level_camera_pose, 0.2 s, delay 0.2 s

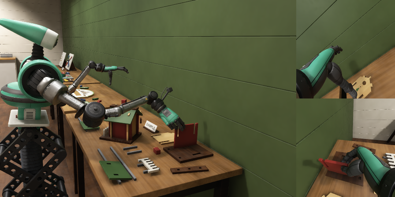R 185 447 1268, 57 77 29, 38 7 -92, 5, tips 15 35 125, 25 54 125, 6 56 126, -10 43 56, -22 42 51. L -205 287 1852, 52 84 16, -80 54 -25, 96, tips 15 31 111, 21 -125 111, 4 -125 112, -13 -126 109, -30 -121 89. Base. Camera 576, 0 23 97, 100 -2 0
R546612567557577529538507408005t500500500i500500500m500500500r500500500l500500500 L449572713552584516420554475096t500500500i500500500m500500500r500500500l500500500 B500500500

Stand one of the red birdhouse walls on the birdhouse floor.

R546612567557577529538507408010t500497499i500503499m500504499r500499501 L436586711537592514415540465096t500499501i500502502m500502501r500502501l501501501
